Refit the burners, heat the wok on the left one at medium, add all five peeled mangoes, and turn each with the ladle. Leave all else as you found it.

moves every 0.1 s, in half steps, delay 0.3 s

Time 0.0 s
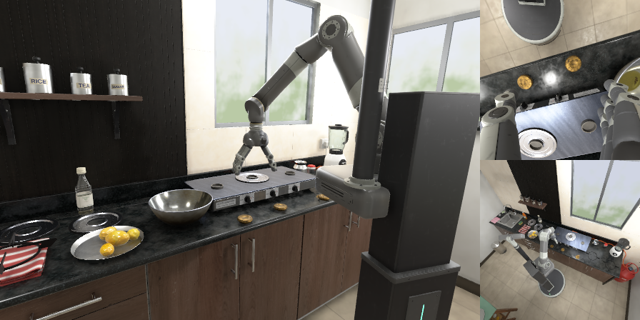C512 R515569534500600500403500474152t500408676i530590678m500590678r470590678e579439491

hold
R500490500
R500476500
R502464500
R502456500
R500456500
R500466500
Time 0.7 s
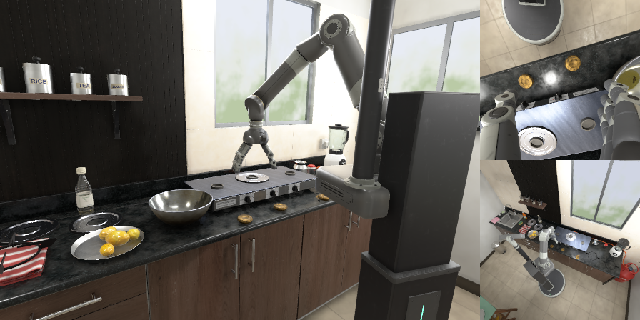C512 R515565534500600500403500474152t500408676i530590678m500590678r470590678e580438490

R500480500
hold
hold
R500500500
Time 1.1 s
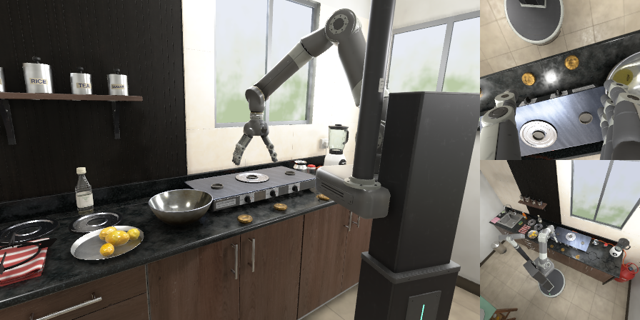C512 R515557534500600500403500474152t500408676i530590678m500590678r470590678e584435487

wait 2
B500500501
B500500502
R502500500 B501500503
R504500502 B501500503
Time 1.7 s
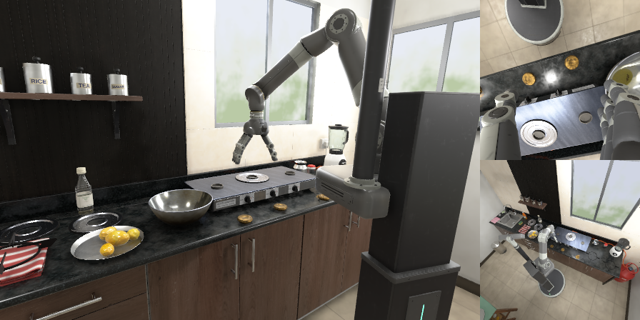C512 R515556534500600500403500474152t500408676i530590678m500590678r470590678e584435486

R504500504500502500500 B500500503
R506500502 B500500504
R506498502 B501500505
R504500504500502500500 B501500505
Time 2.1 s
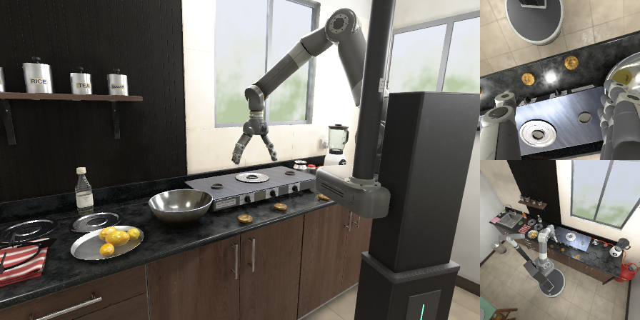C512 R515556534500600500404500473152t500408676i530590678m500590678r470590678e584435486

R506500506 B501500505
R508500504500502500500 B501500506
R510500504500502500500 B501500506
R510500506500502500500 B501500507
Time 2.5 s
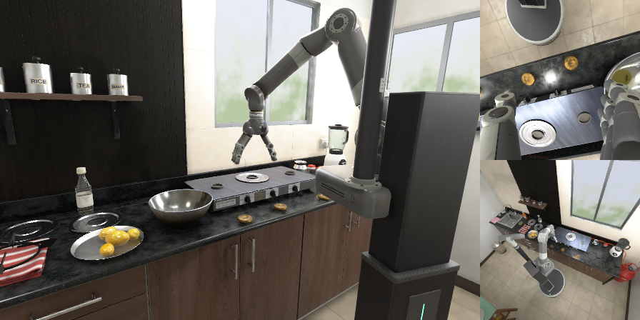C512 R514556534500600500404500474152t500408676i530590678m500590678r470590678e583435486

R510500506500502500500 B501500507
R510500506500502500500 B501500508
R510500508500504500500 B502500508
R512500508500504500500 B502500509
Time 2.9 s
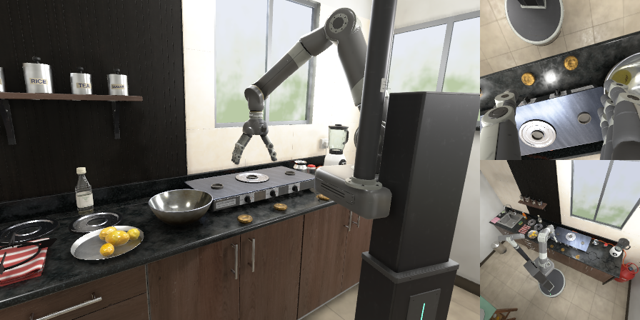C512 R514556534500600500404500473152t500408676i530590678m500590678r470590678e583435486

R512500510500504500500 B501500509
R512498508 B501500510
R514498508500504500500 B502500511
R514500510500504500500 B502500511
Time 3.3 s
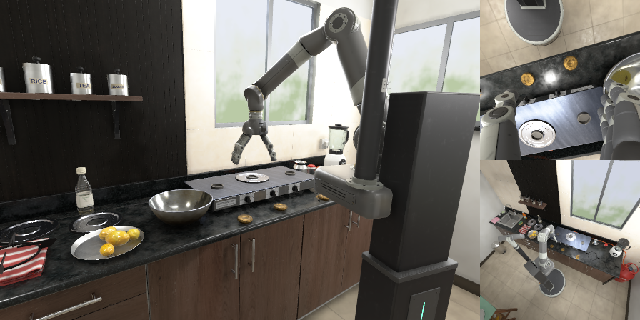C512 R514557533500600500404500473152t500408676i530590678m500590678r470590678e583435486

R514500512500504500500 B502500511
R516500510500504500500 B502500511
R516500510500504500500 B502500512
R518500512500504500500 B502500513
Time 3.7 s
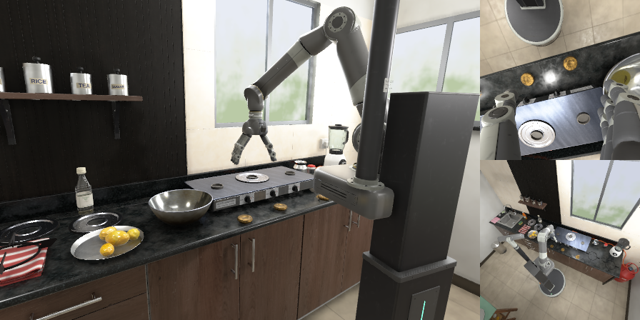C512 R514557533500600500404500473152t500408676i530590678m500590678r470590678e582434485

R518500514500506500500 B502500513
R518500514500506500500 B502500513
R518500514500504500500 B503500514
R520500515500506498500 B503500515
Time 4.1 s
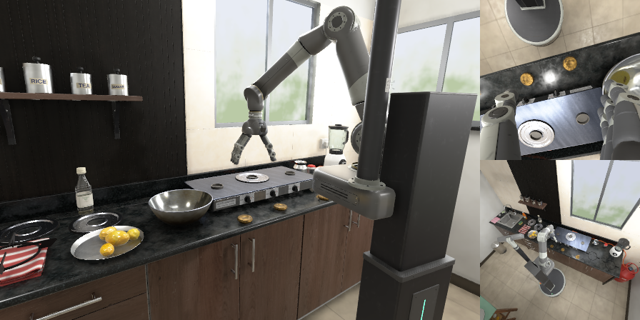C512 R513556533500600500404500472152t500408676i530590678m500590678r470590678e582434485

R520500515500506498500 B502500515
R522498515500506500500 B502500515
R522498517500506500500 B503500516
R522500517500506500500 B503500516
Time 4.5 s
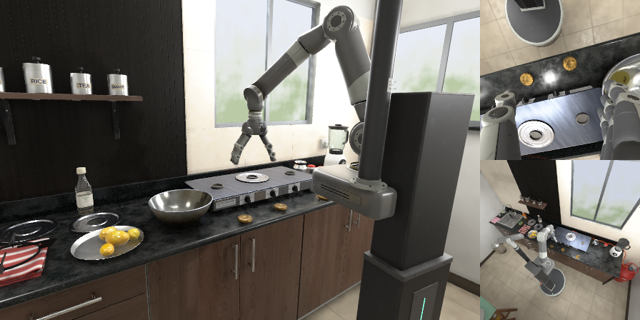C512 R513557533500600500404500472152t500408676i530590678m500590678r470590678e581433485

R522502517500506500500 B503500516
R524500517500506500500 B503500517
R524500519500506500500 B503500518
R524500519500508500500 B503500518
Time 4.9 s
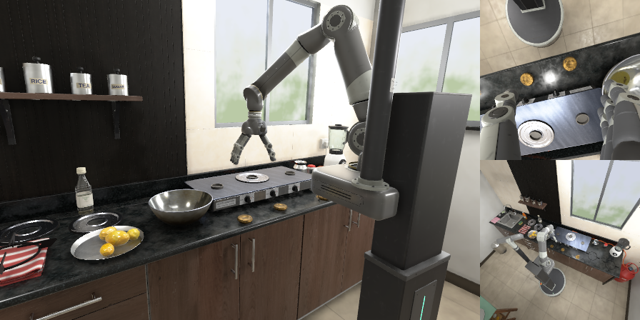C512 R513556533500600500404500472152t500408676i530590678m500590678r470590678e580433485

R524500519500508500500 B503500518
R526500519500506500500 B503500518
R527500521500506500500 B503500518
R527500521500508500500 B503500519
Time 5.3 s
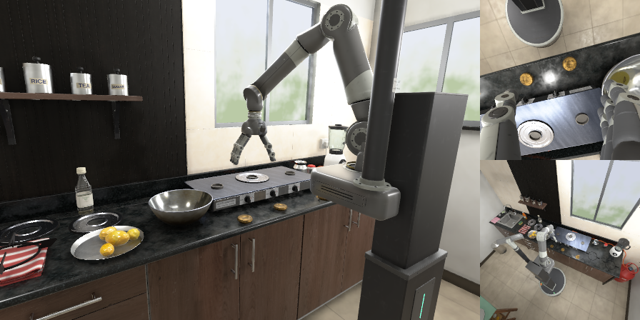C512 R513557532500600500404500472152t500408676i530590678m500590678r470590678e579433484

R526498519500508500500 B503500520
R526498519502508498500 B504500520
R527500521502508498500 B504500520
R527502523500508500500 B503500520
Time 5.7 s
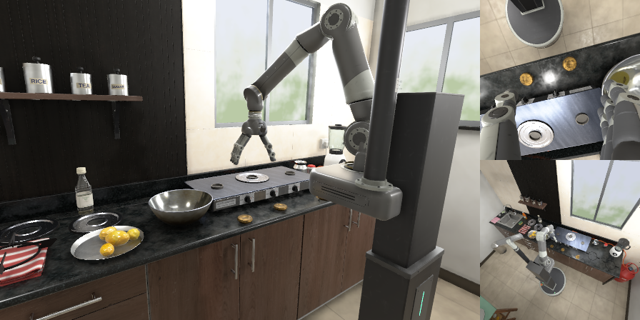C512 R513557533500600499404499472152t500408676i530590678m500590678r470590678e579432484

R529500523500508500500 B503500520
R531498521500508500500 B504500521
R527500521500508500500 B504500521
R527500523500508500500 B503500522
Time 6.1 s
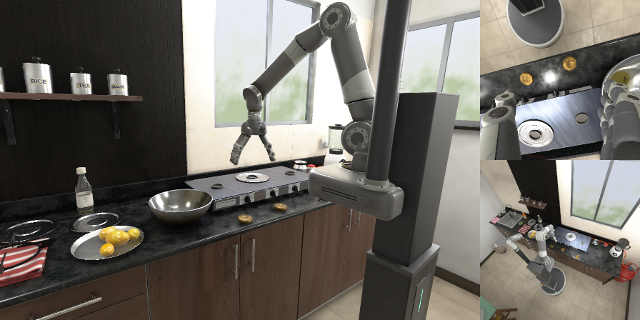C512 R513557532500600500404500472152t500408676i530590678m500590678r470590678e578431483

R531500525500508500500 B503500522
R531500523500510500500 B504500522
R531500523500510498500 B504500522
R531500525500508498500 B504500522
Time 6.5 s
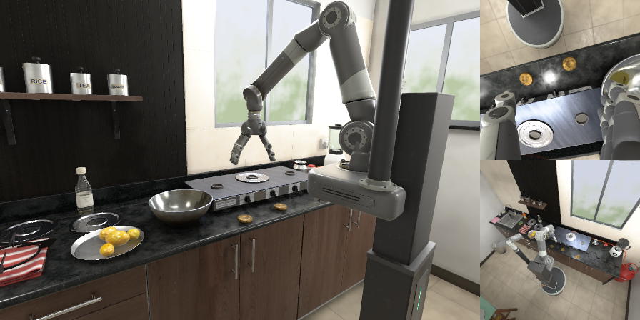C512 R513557532500600500404500471152t500408676i530590678m500590678r470590678e577431482

R531500523500508500500 B504500523
R531500525500510500500 B504500523
R531500525500510500500 B504500523
R531500525500510500500 B504500523
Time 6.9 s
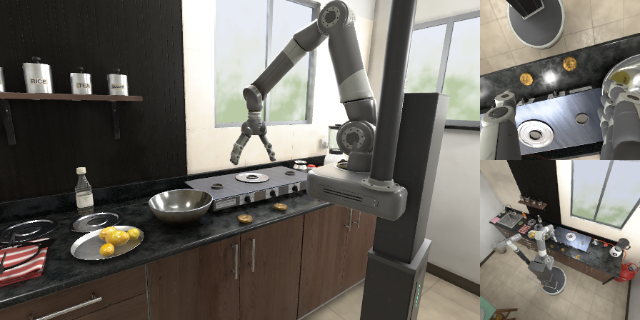C512 R513556532500600500404500471152t500408676i530590678m500590678r470590678e575431481

R533498525500508500500 B504500524
R533500525500508500500 B504500524
R533500525500510500500 B504500524
R533500527500510498500 B504500524
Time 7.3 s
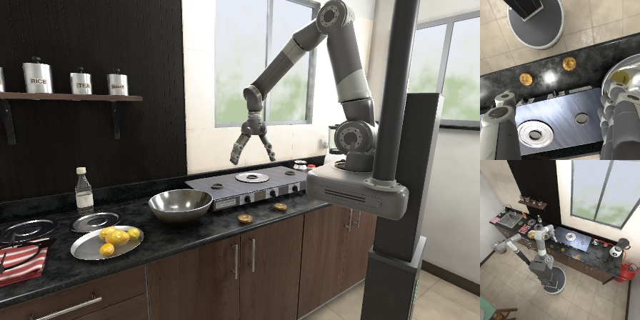C512 R513557533500600500404500472152t500408676i530590678m500590678r470590678e574430481

R533500527500510498500 B504500524
R533500527500510500500 B504500524
R535500525502510500500 B504500525
R535500525502510500500 B504500525
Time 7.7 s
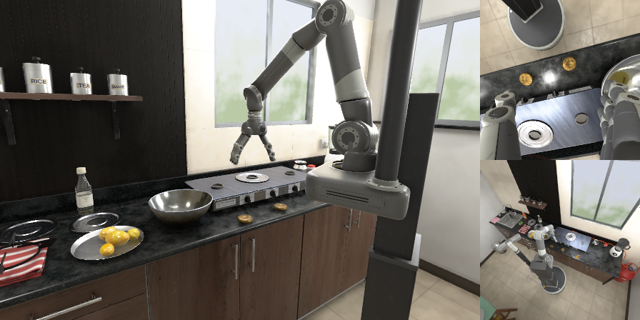C512 R513556533500600500404500471152t500408676i530590678m500590678r470590678e573430480

R533500527500510500500 B504500524
R535500529500510500500 B504500525
R535500527500510500500 B505500525
R535498525500510498500 B505500525
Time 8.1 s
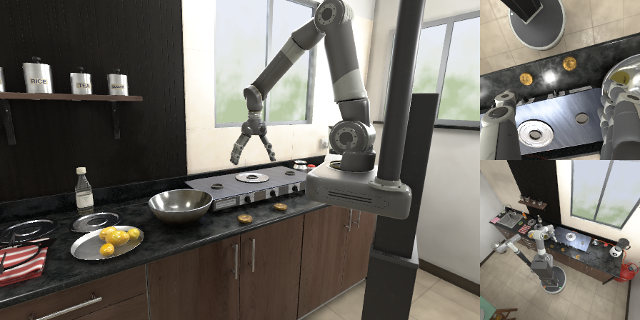C512 R513557532500600500404500472152t500408676i530590678m500590678r470590678e572429478

R535500527500510498500 B504500525
R535500527500510500500 B504500525
R535500527500510500500 B504500525
R535500527500510500500 B504500525
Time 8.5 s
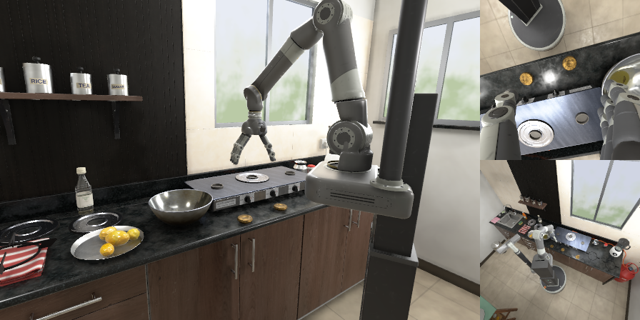C512 R513556533500600500404500472152t500408676i530590678m500590678r470590678e570429478

R535500527500510500500 B504500525
R535500527500510500500 B505500525
R535500527500510498500 B505500525
R533500529502510498500 B504500525
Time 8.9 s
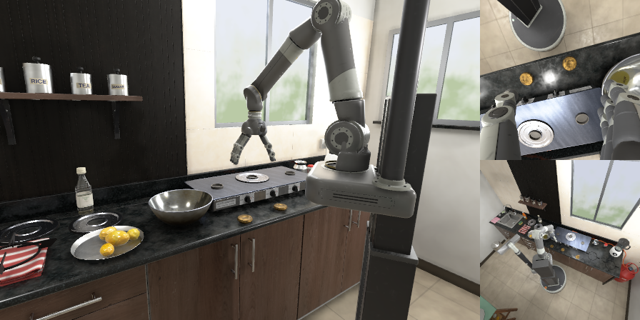C512 R513557533500600500404500472152t500408676i530590678m500590678r470590678e569429477

R533500527502510500500 B504500525
R537498525500510500500 B504500525
R535500527500510500500 B504500525
R535500527500510500500 B504500525
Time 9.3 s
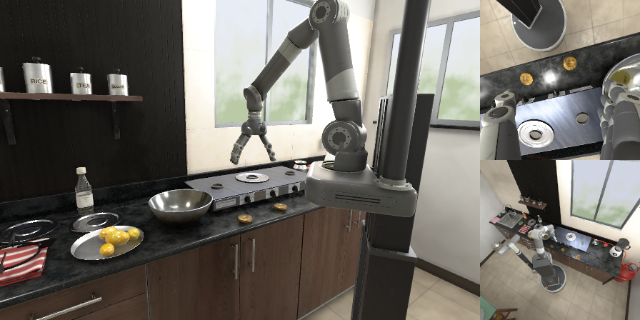C512 R513557533500600500404500472152t500408676i530590678m500590678r470590678e567429476

R535500527500510498500 B504500525
R535500527500510498500 B504500524
R535500527500510500500 B505500524
R535500527500510500500 B505500524
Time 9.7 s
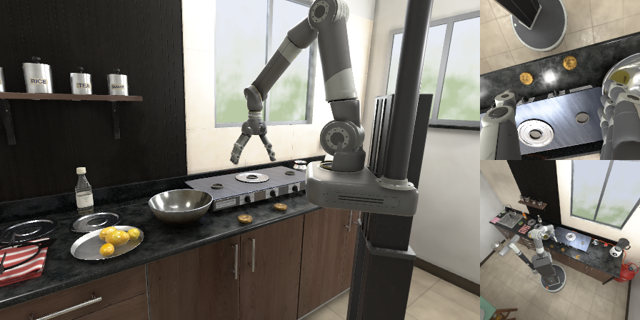C512 R513556533499600500404499472152t500408676i530590678m500590678r470590678e566428474

R533500527500510500500 B504500525
R533500525500510500500 B504500525
R535500525500510500500 B504500524
R535500527502510498500 B504500524
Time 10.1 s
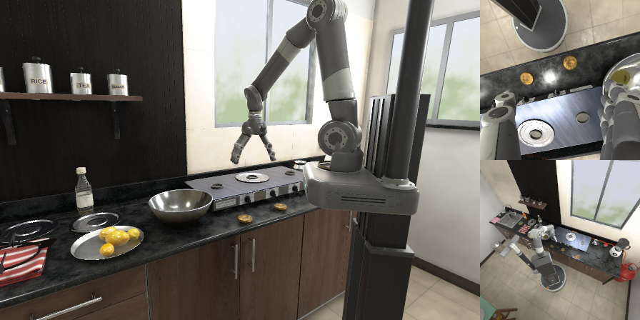C512 R513556534500600500404500472152t500408676i530590678m500590678r470590678e564428474

R533500527502510498500 B504500524
R533500525500510500500 B504500523
R533500525500510500500 B504500523
R533498527500510500500 B504500523
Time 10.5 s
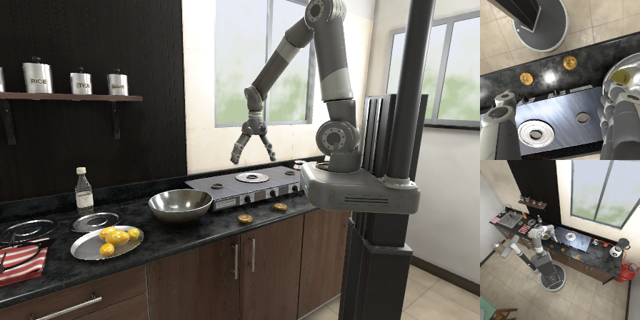C512 R513557534500600500404500472152t500408676i530590678m500590678r470590678e563428472

R533498525500510500500 B504500523
R533500525500510500500 B504500523
R531500525500508498500 B504500523
R531500525500508498500 B504500522
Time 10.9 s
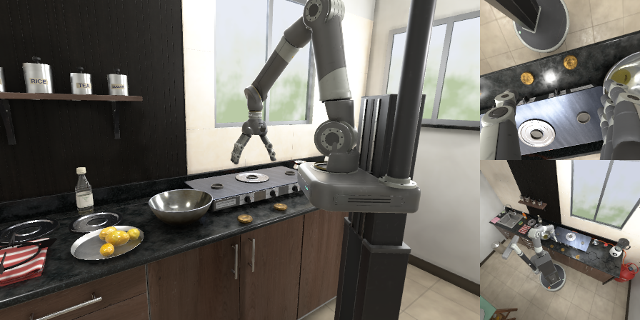C512 R513556534500600500404500473152t500408676i530590678m500590678r470590678e561428471

R531500525500510500500 B504500522
R533500523502510500500 B503500522
R531500523502508500500 B503500521
R531500523500508500500 B504500521
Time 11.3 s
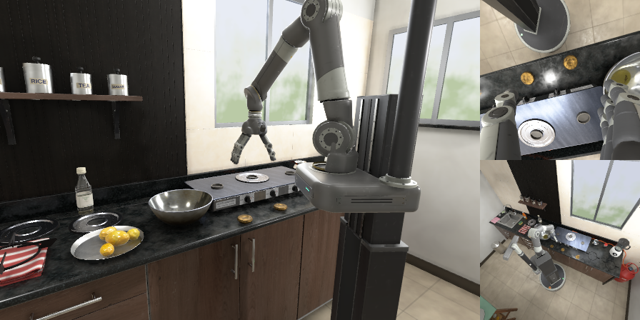C512 R513556535500600500404500473152t500408676i530590678m500590678r470590678e559428470

R529500523500510500500 B504500521
R527500523500510498500 B504500521
R529500521500508498500 B503500520
R529500521500508500500 B503500520
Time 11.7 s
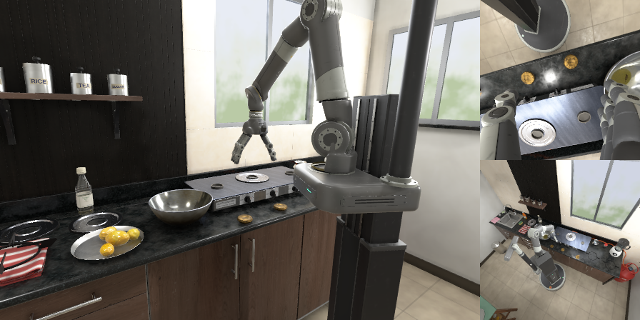C512 R514556535500600500404500473152t500408676i530590678m500590678r470590678e558428469

R529500523500508500500 B503500520
R527500521500508500500 B504500520
R527500521500508500500 B504500519
R529500521500508500500 B503500518
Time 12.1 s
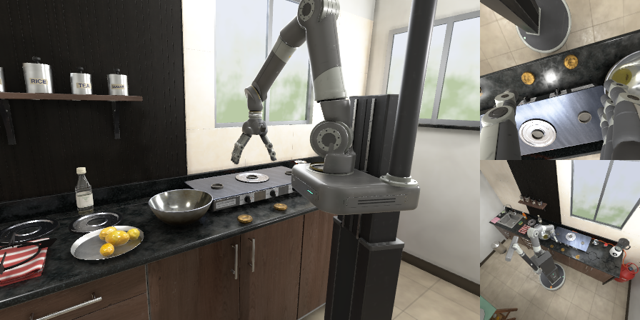C512 R514556535500600500404500474152t500408676i530590678m500590678r470590678e556428468

R527500521500508500500 B503500518
R527500521500508500500 B503500518
R526500519502506498500 B503500518
R526500519502506498500 B503500517
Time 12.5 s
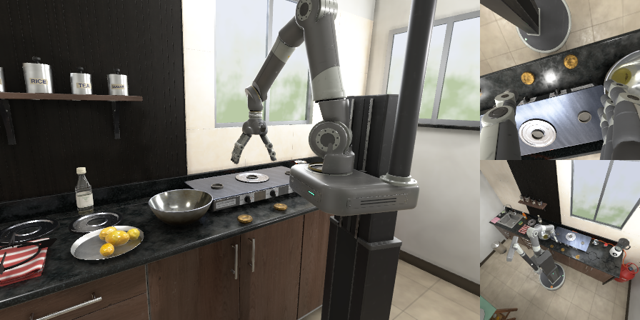C512 R514556535500600500403500474152t500408676i530590678m500590678r470590678e555428467

R526500519500508500500 B503500517
R524500519500508500500 B503500517
R524500517500506500500 B503500516
R524500517500506500500 B502500515
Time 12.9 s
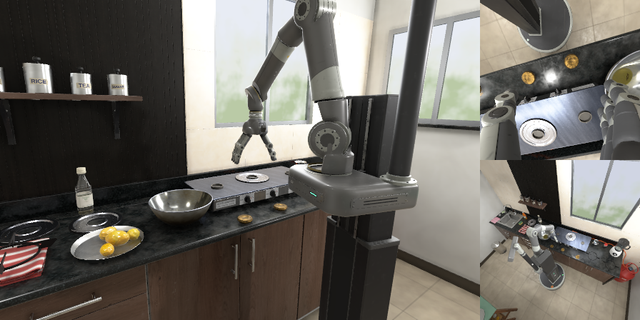C512 R514556536500600500403500474152t500408676i530590678m500590678r470590678e553428466

R524500517500508500500 B502500515
R524500517500506500500 B503500515
R522500515500506500500 B503500515
R520500515500506500500 B502500514
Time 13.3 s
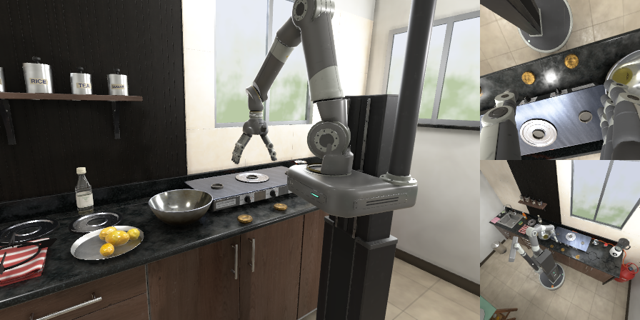C512 R514557536500600500403500474152t500408676i530590678m500590678r470590678e552429466

R520500517500506500500 B502500513
R522500517500506498500 B502500513
R520500515500506498500 B502500513
R518500512502504500500 B502500512
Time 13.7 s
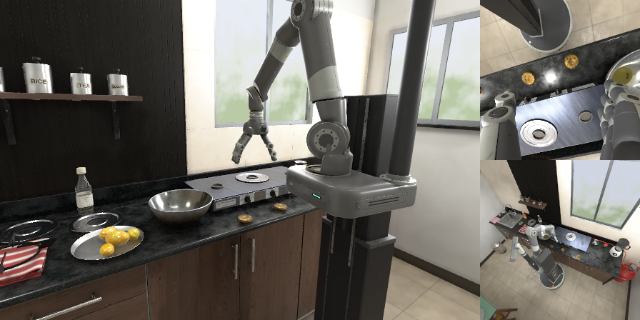C512 R514557536500600500403500475152t500408676i530590678m500590678r470590678e550429465

R518498512502504500500 B502500511
R518498512500506500500 B502500511
R516500512500506500500 B502500511
R514500512500504500500 B502500511
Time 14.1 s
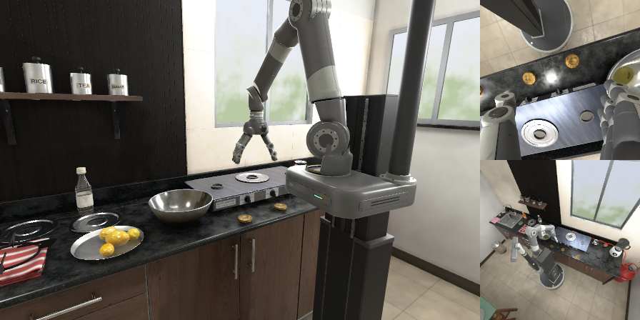C512 R515557536500600500403500475152t500408676i530590678m500590678r470590678e549429464

R516500510500504500500 B502500510
R516500510500504500500 B502500509
R514500510500504500500 B501500509
R514500510500504500500 B501500508
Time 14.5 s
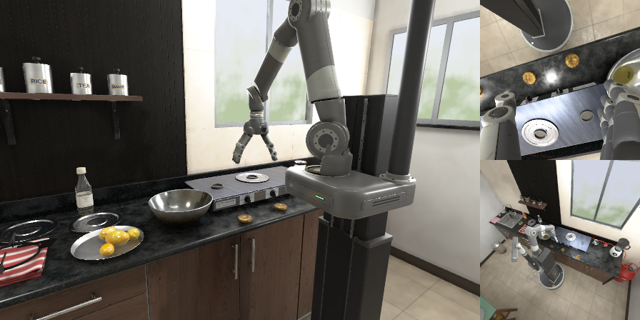C512 R515556536500600500403500475152t500408676i530590678m500590678r470590678e548429464

R514500508500504500500 B502500508
R510500508 B502500507
R508500506500502500500 B501500507
R512500508500504500500 B501500506
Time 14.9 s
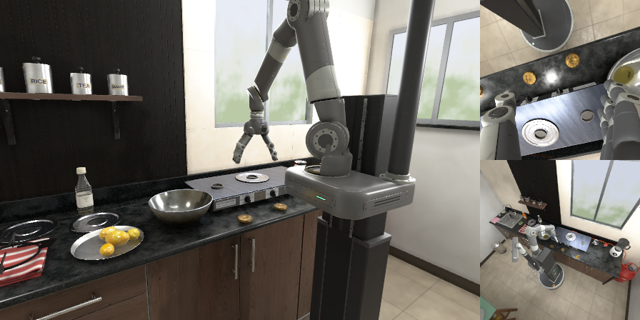C512 R516556537500600500403500476152t500408676i530590678m500590678r470590678e547429463

R514500508500504500500 B501500506
R510500506 B501500505
R506500504500502500500 B501500505
R506500504 B500500504
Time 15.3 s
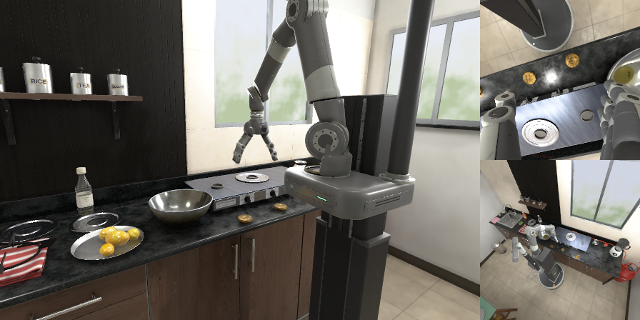C512 R516556537500600500403500476152t500408676i530590678m500590678r470590678e546429463

R508500504500502498500 B500500504
R508500506 B501500503
R504500504500502500500 B501500503
R502500502
